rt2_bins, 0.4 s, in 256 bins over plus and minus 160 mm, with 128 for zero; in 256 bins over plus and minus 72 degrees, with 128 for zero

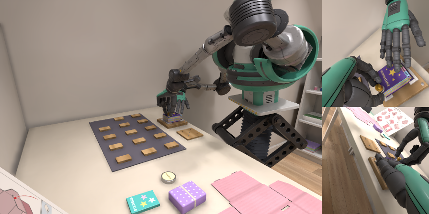R 338 -134 1, 10 27 -96, 32 91 28, 29, tips 55 104 74, 26 141 100, 4 154 102, -18 145 97, -40 124 84. L 428 -10 65, 1 -3 -100, -30 95 -3, 20, tips 15 -29 125, 23 -64 125, 7 -64 125, -10 -41 66, -21 -39 60. Base. Camera 578 820 362, -13 -94 -31, -99 13 -1

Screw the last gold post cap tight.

0 128 128 128 128 128 128 218 128 128 128 128 128 128 128 127 128 128 127 128 128 128 128 126 127 127 128 128 166 204 128 128 128 128 128 128 128 128 128 128 128 128 128 128 128 128 128 128
